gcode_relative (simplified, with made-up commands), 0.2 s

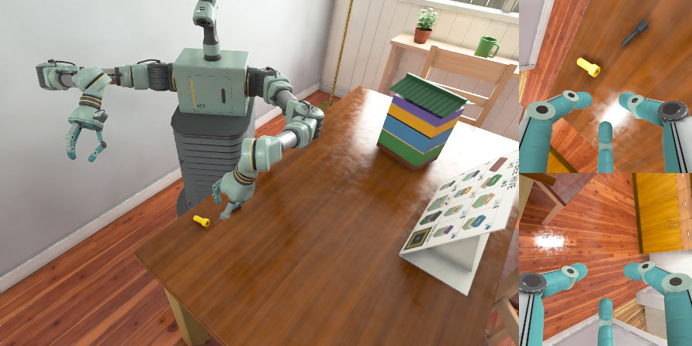R 504 -326 202, 76 -7 -64, 28 -87 41, 50, tips 0 -33 146, 28 17 146, -28 17 146. L 599 133 129, -9 -37 -92, -48 83 -29, 37, tips 0 26 147, 23 -13 147, -23 -13 146. Base. Camera 1182 260 807, -74 -4 -68, -8 100 3

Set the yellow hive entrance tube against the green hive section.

T1 G91 G1 X0.0 Y0.0 Z0.0 A0.0 B0.0 C0.0 S50.1
T2 G91 G1 X1.4 Y-13.5 Z-11.8 A0.4 B4.0 C6.8 S37.2
